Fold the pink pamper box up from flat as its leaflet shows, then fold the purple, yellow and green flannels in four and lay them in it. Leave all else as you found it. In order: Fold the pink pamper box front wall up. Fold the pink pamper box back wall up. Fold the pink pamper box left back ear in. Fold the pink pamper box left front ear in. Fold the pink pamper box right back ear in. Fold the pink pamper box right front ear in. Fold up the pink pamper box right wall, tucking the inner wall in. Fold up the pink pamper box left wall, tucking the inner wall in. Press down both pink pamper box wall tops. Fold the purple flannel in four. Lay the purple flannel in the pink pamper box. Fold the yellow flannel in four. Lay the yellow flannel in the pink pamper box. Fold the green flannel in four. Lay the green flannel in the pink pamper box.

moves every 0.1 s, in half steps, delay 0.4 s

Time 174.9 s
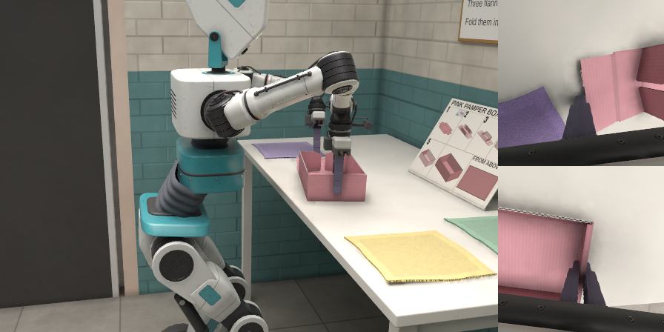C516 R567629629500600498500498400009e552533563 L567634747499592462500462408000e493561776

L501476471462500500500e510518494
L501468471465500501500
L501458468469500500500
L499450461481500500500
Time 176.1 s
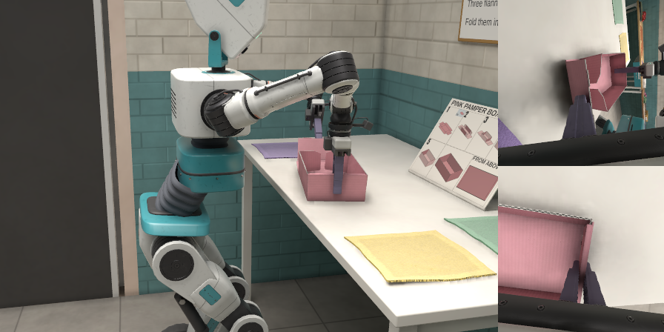C516 R567629629500600499500499400009e552532562 L567615732499558418500418442000e493568776

L500476448e495486503
L499480446498500501537e498488501
L500490443e500494500
L498498440498500501515
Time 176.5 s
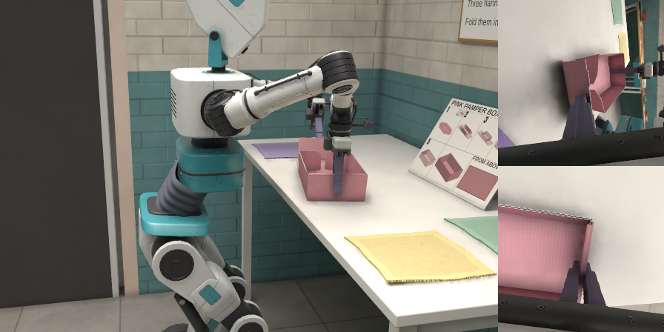C516 R567629629500600499500499400009e552532562 L567614729499558419500419442005e493568776

L499504442
L500506443499500498503
L500508448
L501508452
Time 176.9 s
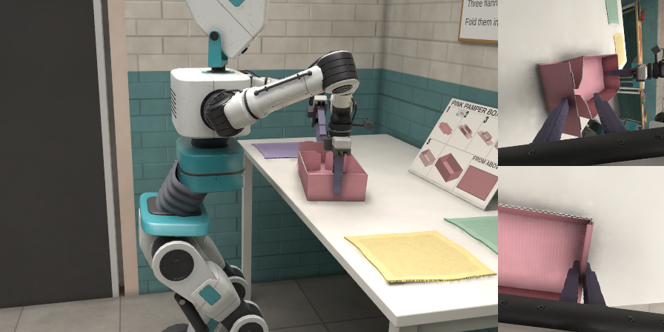C516 R567629629500600498500498400009e552532563 L567610716499558418501418442064e492565776

L498510456
L499510465
L500506481
hold
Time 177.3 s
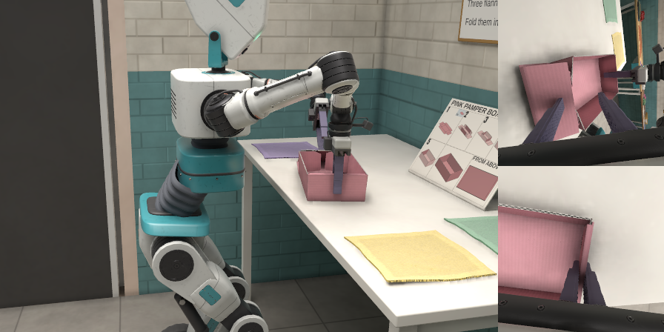C516 R567629629500600498500498400009e552532563 L567611704500558419500419442072e494566776

hold
hold
L500482512498500501497
L500466523498500501493e498480504
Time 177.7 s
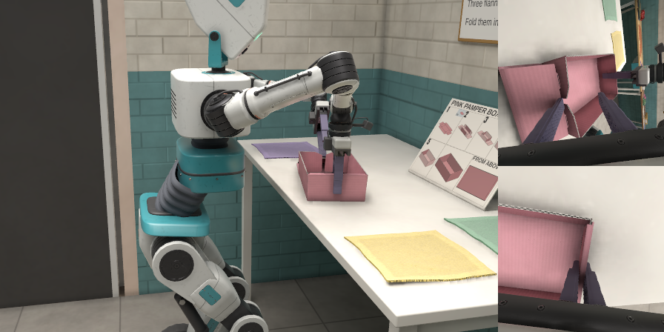C516 R567629629500600498500498400009e552532563 L567612699500558418500418442072e495567775

L503458527500500500500
L502460529500500500486
L502470548503500501500
L502478567507500500484
